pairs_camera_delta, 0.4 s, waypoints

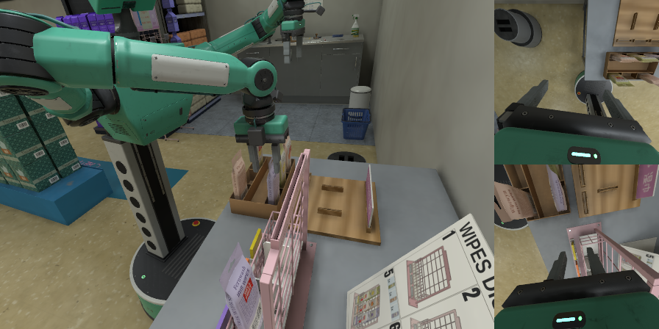R 46 6 623, 15 86 48, 93 4 -36, 40. L 173 -401 976, 9 86 51, -49 48 -72, 110. Base. Camera 562, -9 -86 -51

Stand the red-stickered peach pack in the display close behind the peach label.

R: position x=+39 y=-81 z=+127 rotation rx=+0.7 ry=-0.8 rz=+1.4 | L: position x=+0 y=+0 z=+0 | base forward=+0 left=+0 turn_left=+0.0
